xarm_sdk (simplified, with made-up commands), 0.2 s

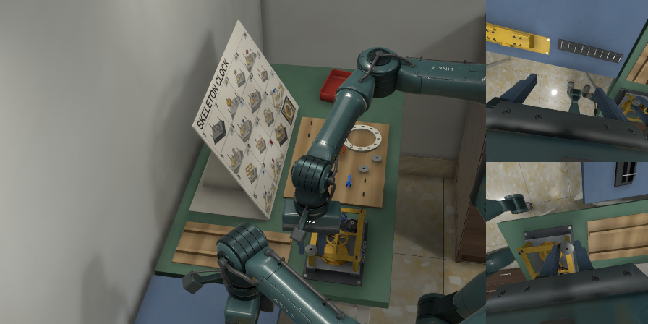R 453 37 76, 0 -1 -100, 100 9 0, 29. L 515 307 173, 0 0 -100, 0 -100 0, 110. Base. Camera 323 913 1139, 21 -70 -68, -97 -22 -7
right.set_servo_cartesian([453.2, 36.8, 75.6, -179.9, 0.4, 95.4])
right.set_gripper_position(225)
left.set_servo_cartesian([515.3, 306.7, 172.5, 180.0, -0.1, 0.0])
left.set_gripper_position(850)
base.move(0.0, 0.0, 0.0)

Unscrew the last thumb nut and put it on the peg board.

right.set_servo_cartesian([453.2, 36.6, 75.4, -179.9, 0.4, 105.4])
right.set_gripper_position(1)
base.move(-0.2, 0.0, 0.0)
